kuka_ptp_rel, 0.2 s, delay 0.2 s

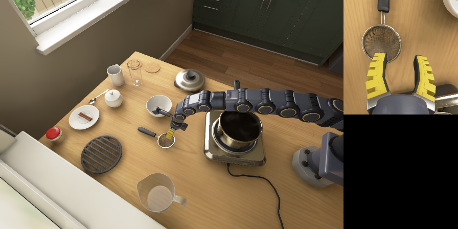R joints -21 28 2 6 -4 21 17, 592 171 77, 20 0 -98, 2 -100 1, 46. Camera 406 505 760, 28 -49 -82, -87 -49 -1

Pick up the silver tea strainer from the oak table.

PTP_REL {A1 0.16, A2 0.89, A3 -0.07, A4 -0.78, A5 0.41, A6 0.05, A7 -0.12}
GRIP(44.0)
